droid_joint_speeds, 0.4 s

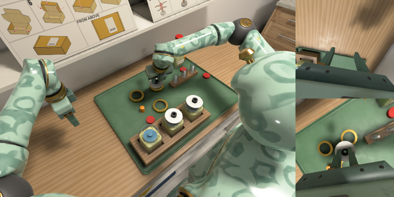R joints 118 20 -103 96 -124 98 -119, 555 -74 114, 31 -8 -95, -27 -96 -1, 21. L joints 132 46 -114 84 -106 112 -94, 552 319 180, 0 1 -100, 100 -1 0, 60. Torso joints 264. Base. Camera 135 260 662, 51 -34 -79, -59 -80 -4

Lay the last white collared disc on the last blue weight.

[0.19, -0.35, 0.18, 0.20, 0.11, 0.26, 0.40, 1.00, 0.00, 0.00, 0.00, 0.00, 0.00, 0.00, 0.00, 0.46, 0.000, 0.000, 0.000, 0.000]
